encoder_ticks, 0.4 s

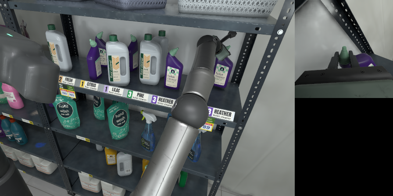R joints 24 36 34 50 116 -37 -100, 819 -173 966, 87 -40 -29, -49 -69 -53, 29. Torso joints 555. Base. Camera -143 -95 1240, 80 26 -54, 33 -94 3
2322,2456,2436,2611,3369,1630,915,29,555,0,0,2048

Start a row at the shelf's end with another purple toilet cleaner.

2334,2410,2426,2684,3357,1648,961,0,555,0,0,2048
